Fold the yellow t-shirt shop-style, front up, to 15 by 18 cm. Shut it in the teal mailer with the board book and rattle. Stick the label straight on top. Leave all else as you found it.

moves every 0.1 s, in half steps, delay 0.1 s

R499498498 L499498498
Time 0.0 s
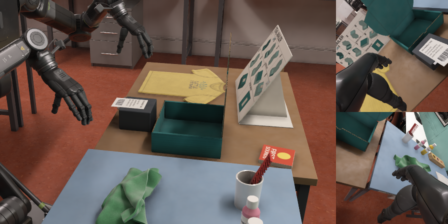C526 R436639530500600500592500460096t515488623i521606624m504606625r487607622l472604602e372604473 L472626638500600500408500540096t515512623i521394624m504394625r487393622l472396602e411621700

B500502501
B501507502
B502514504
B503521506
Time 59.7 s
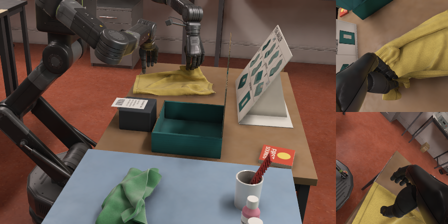C526 R480663700500600498506502600070t515504624i521589625m504590625r488589622l473591608e456610604 L527658694495596528483471594000t515463626i521449626m504450626r488453622l472451609e494593772

R511516504492500499500 L498484491493502498500e501490504
R508518504492500499500 L498482491493504498500
R505518503492500499500 L498482494492506499500
R503518500493500501500 L497484493492504499500
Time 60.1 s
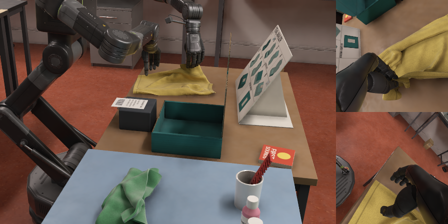C526 R483666701500600492506508600070t515504624i521589625m504590625r488589622l473591608e459611608 L527655692496597524485476596000t515463626i521449626m504450626r488453622l472451609e494592773

R503518500493500501500 L497486493492504499500
R501516502493500501500 L498488494494502499500
R498512501494500499500 L497492497496502501500
R498504501 L499494498497502500500
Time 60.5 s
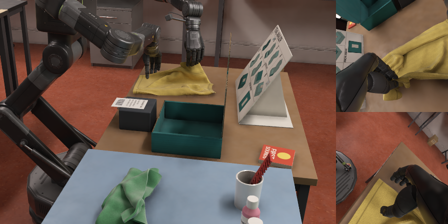C526 R484670701499599487506513599070t515504624i521589625m504590625r488589622l473591608e460612611 L527652690497598519488481597000t515463626i521449626m504450626r488453622l472451609e494592774

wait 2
L497498500
hold
R502498499500500497500
R509498498501500494500
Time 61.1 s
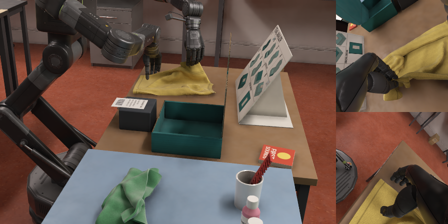C526 R484671701499599486506514599070t515504624i521589625m504590625r488589622l473591608e461612611 L527652690498598518489482598000t515463626i521449626m504450626r488453622l472451609e494592774

R516498497500500490500
R525496496499498486500
R529496495499498483500
R533498494499500480500
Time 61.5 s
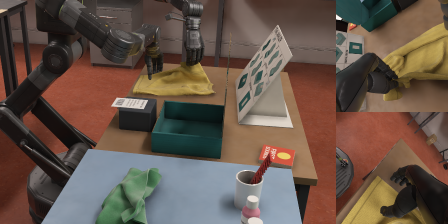C526 R487671701506599486506514599070t515504624i521589625m504590625r488589622l473591608e461612611 L527652690498598518489482598000t515463626i521449626m504450626r488453622l472451609e494592774

R533498494498500478500
R531498493498500478500
R525500493498500481500
R519500495497500484500
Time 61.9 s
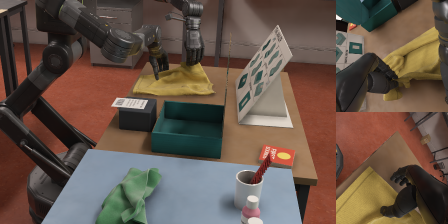C526 R495671699520597485508514599070t515504624i521589625m504590625r488589622l473591608e460611610 L527652690498598518489482598000t515463626i521449626m504450626r488453622l472451609e494592774

R512500498498498488500
hold
hold
hold
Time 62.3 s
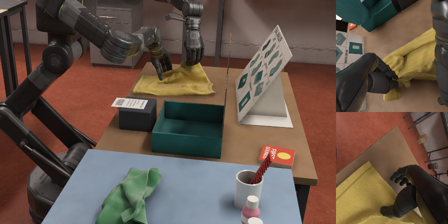C526 R498671699528595484508514599070t515504624i521589625m504590625r488589622l473591608e460612610 L527652690498598518489482598000t515463626i521449626m504450626r488453622l472451609e494592774

R499498498t500506500i500495500m500495500r500495500l500493501
Rt500512500i500490500m500489500r500490500l500488501
R499498498t500513500i500489500m500488500r500489500l500487500
R497498497500502500500t500512500i500488500m500488500r500488500l500489500
Rt500510500i500488500m500488500r500488500l500489500
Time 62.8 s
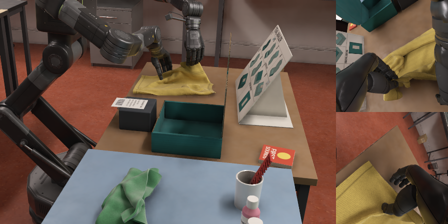C526 R498671699528595484508514599052t515514624i521580626m504581625r488581622l473580609e460612610 L527652690498598518489482598000t515463626i521449626m504450626r488453622l472451609e494592774

R499500498t500509500i500488500m500489500r500488500l500488500
R499500498t500509500i500487500m500489500r500487500l500489500
Rt500509500i500494500m500490500r500494500l500495500
Rt500508500i500494500m500496500r500494500l500497500
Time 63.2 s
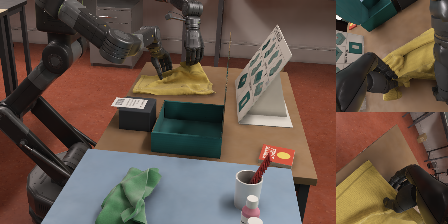C526 R498671698528595484509514599027t515525624i521566626m504567625r488566622l472566609e460612609 L527652690498598518489482598000t515463626i521449626m504450626r488453622l472451609e494592774

R496500498t500503500m500497500
R497500497t500503500
Rt500505499i500496499m500497500r500494500l500494500
R499498498t500502500i500500499m499499500r500500499l500499500
